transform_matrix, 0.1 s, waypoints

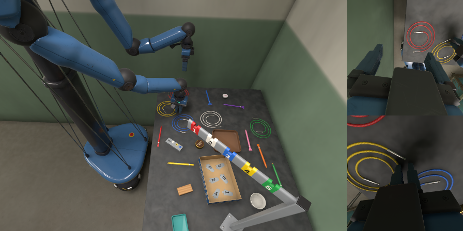R 499 76 16, 0 0 -100, 99 -12 0, 14. L 507 308 202, 0 0 -100, 0 -100 0, 94. Base. Camera 533 -641 913, -5 60 -80, 99 12 3
right matrix: 0.117 0.993 0.002 0.499 0.993 -0.117 0.001 0.076 0.001 0.002 -1.000 0.016; gripper: 0.014
left matrix: 1.000 0.000 0.000 0.507 0.000 -1.000 0.000 0.308 0.000 0.000 -1.000 0.202; gripper: 0.094
base: 0.000 0.000 0.000

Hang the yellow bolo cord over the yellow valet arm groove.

right matrix: 0.117 0.993 0.003 0.502 0.993 -0.117 0.001 0.075 0.002 0.003 -1.000 0.013
